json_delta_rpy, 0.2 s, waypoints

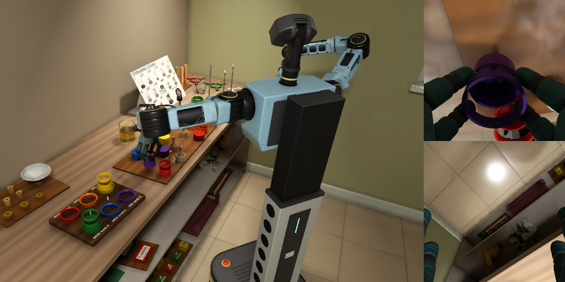R 394 -264 284, 0 0 -100, 0 100 0, 112, tips 19 -66 131, 19 66 131, -19 66 131, -19 -66 131. L 348 460 95, 1 0 -100, 50 -87 0, 36, tips 19 26 130, 19 -26 131, -19 -26 131, -19 26 131. Base. Camera -860 782 927, 76 -40 -51, -43 -90 6

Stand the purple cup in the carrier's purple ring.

{"right": {"position": {"x": -0.5, "y": 0.2, "z": 0.3}, "rotation": {"roll": 0.0, "pitch": -0.1, "yaw": 0.0}}, "left": {"position": {"x": -50.7, "y": 45.4, "z": 10.2}, "rotation": {"roll": 0.0, "pitch": 0.3, "yaw": 0.0}, "grip": 0.19, "thumb": {"thumb_x": -0.2, "thumb_y": -11.6, "thumb_z": -3.0}, "index": {"index_x": 0.0, "index_y": 19.0, "index_z": -5.8}, "middle": {"middle_x": 0.0, "middle_y": 18.9, "middle_z": -5.8}, "ring": {"ring_x": 0.0, "ring_y": -19.0, "ring_z": -5.8}}, "base": {"forward": 0.0, "left": -0.1, "turn_left": 0.0}}
